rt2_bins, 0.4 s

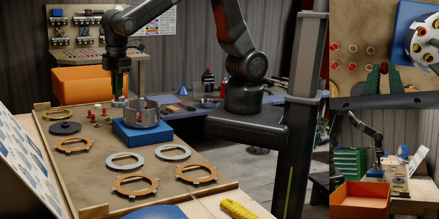R 393 368 1019, 0 0 -100, -89 46 0, 14. Base. Camera -251 1359 1357, 41 -86 -32, -90 -43 2

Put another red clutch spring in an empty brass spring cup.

0 77 159 144 128 128 95 228 128 128 128
